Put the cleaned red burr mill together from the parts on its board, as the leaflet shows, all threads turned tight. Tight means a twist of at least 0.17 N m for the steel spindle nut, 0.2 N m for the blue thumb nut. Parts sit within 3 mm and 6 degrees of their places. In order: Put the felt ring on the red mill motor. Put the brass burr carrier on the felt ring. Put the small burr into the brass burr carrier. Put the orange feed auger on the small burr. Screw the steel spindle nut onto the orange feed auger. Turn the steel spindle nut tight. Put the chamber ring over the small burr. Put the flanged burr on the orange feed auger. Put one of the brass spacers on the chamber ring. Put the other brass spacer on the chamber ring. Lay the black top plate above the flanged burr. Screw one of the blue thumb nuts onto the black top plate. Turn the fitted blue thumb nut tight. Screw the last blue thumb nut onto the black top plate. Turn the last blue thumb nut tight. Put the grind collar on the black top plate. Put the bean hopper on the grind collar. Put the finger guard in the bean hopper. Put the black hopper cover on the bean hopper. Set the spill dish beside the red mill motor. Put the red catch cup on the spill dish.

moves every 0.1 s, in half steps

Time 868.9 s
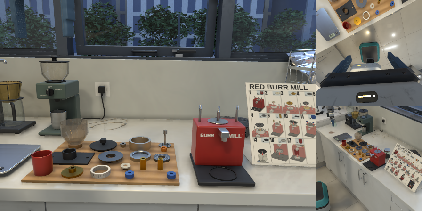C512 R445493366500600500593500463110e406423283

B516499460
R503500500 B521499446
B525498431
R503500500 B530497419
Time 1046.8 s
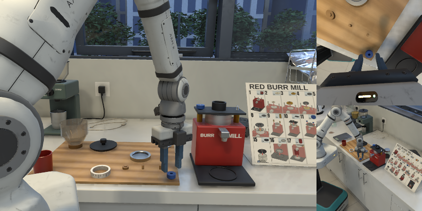C512 R511581403500600499585500552038e484444363

R499530498
R500522500
hold
R500502500
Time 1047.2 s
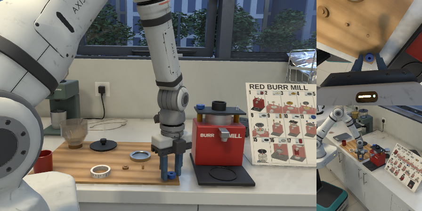C512 R511586403500600500585500552038e485447366

R500500500501500502478
hold
hold
hold
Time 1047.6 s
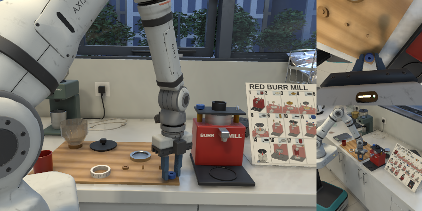C512 R511586403500600500585500552028e486447366

hold
hold
R499498498
R499488498
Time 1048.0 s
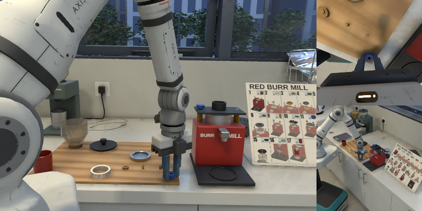C512 R511586402500600500585500552025e486447365

R500476500
R500466500
R500462500
R500476500
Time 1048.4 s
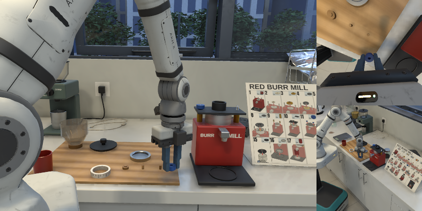C512 R511579402500600500585500552025e483443362

hold
R500500500
hold
hold
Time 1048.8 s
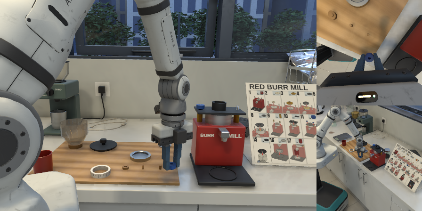C512 R511579402500600500585500552025e483443361

hold
R509474505500490500500
R517446509500478500500
R522426511500470500500
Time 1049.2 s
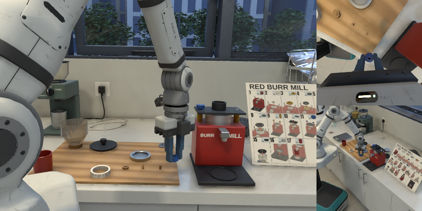C512 R513571404499600500579500561025e481440358

R526418513499466498500
R527414514499464498500
R526414513500464500500
R528416513500464500500
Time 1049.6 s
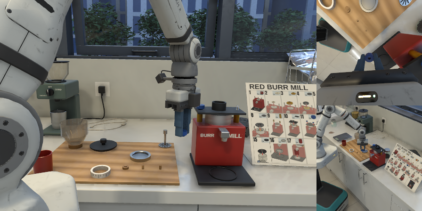C512 R519553407500600500560500580025e477435351

R530420515500464500500
R535428518500464500500
R543436522500464500500
R552448527500464500500
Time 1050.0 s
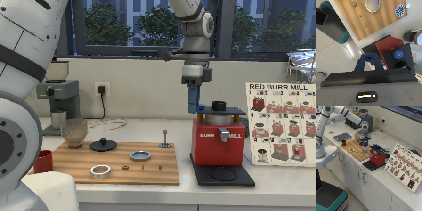C512 R528537411500600500536500593025e477434348

R561458531500464500500
R570468536499464498500
R575474540500466497500
R575482540502466499500
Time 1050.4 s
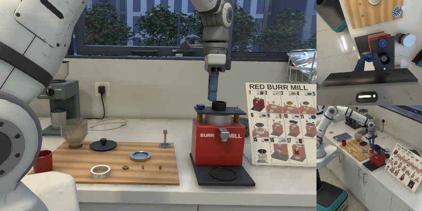C512 R543531419500600500509500600025e485439353

R577488539500464500500
R580494539500464500500
R575500540502464499500
R565504533502470499500
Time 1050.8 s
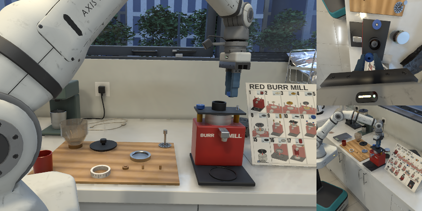C512 R560530427500600500482500598025e496450361

R550506524502478499500
R528506513502486499500
R509502505
hold
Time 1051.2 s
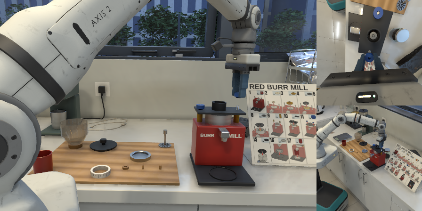C512 R565530430500600501474499597025e501456365

hold
R500510500
R500518503
R500520503
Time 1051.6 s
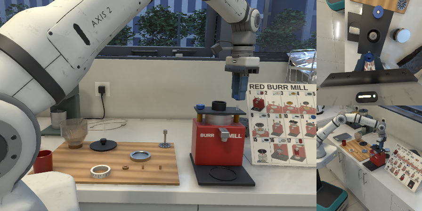C512 R565533430500600501474500597025e501457365

R500518500
R499520498
R500522500
R500522500
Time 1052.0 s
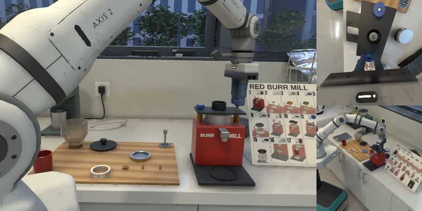C512 R565538430500600501474499597025e502457366

R500520500
hold
hold
hold
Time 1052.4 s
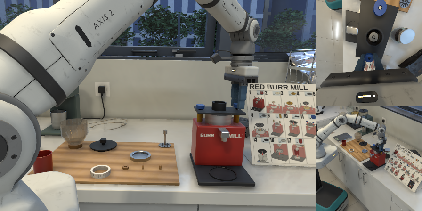C512 R565539430500600501474499597025e502458366

R500502500498544501500
R500502500498586501500
R499502498500602500500
R499502498500604500500
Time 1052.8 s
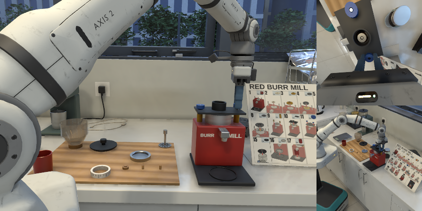C512 R565540430500600500534500594025e502458366

R499502498500606500500
R499502498501606502500
R499500498501604502500
R499500498501604502500
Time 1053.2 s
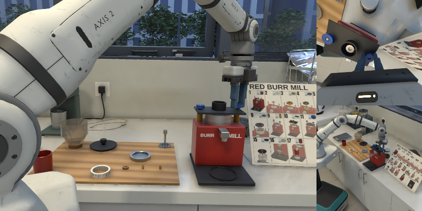C512 R565540431500600500590500543024e502458366

R499500498501604502500
R499500498501604502500
R499500498500604500500
R499500498500604500500
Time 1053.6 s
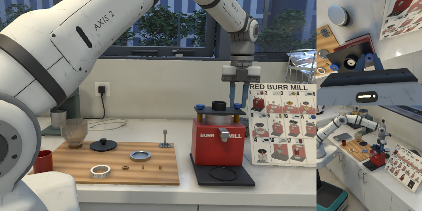C512 R565540431500600500594500466024e502458367

R499500498501604502500
R499500498501604502500
R499500498500604500500
R499500498500604500500
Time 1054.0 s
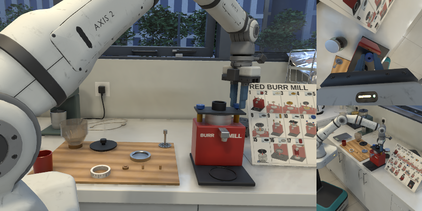C512 R565540430500600500543499410024e502459367

R499500498501604502500
R499500498501606502500
R499500498502604499500
R499500498503604500500
